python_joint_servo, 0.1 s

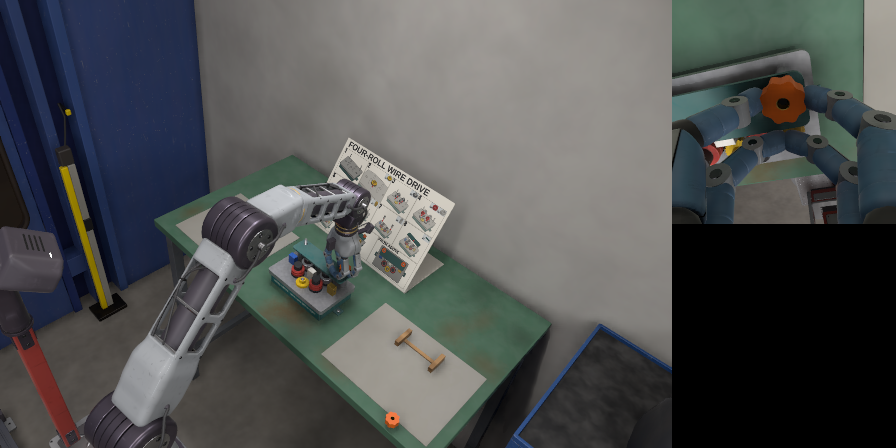R joints -5 38 77 0 65 107, 942 64 113, 0 1 -100, -20 -98 -1, 24, tips 17 -20 146, 18 20 146, -18 5 141, -18 -4 141. Torso joints 378. Base. Camera 132 -569 1156, 59 48 -65, 69 -72 9
arm.servo_j([-0.096, 0.662, 1.340, 0.007, 1.135, 1.860])
arm.gripper.move(0.024)
arm.move_thumb(0.017, -0.020, 0.146)
arm.move_index(0.018, 0.020, 0.146)
arm.move_middle(-0.018, 0.005, 0.141)
arm.move_ring(-0.018, -0.004, 0.141)
torso.move(0.378)
base.move(0.000, 0.000, 0.000)

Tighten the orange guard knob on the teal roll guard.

arm.servo_j([-0.103, 0.664, 1.333, 0.005, 1.139, 2.131])
arm.gripper.move(0.010)
arm.move_thumb(0.018, 0.013, 0.129)
arm.move_index(0.018, -0.025, 0.118)
arm.move_middle(-0.018, -0.022, 0.123)
arm.move_ring(-0.018, 0.022, 0.123)
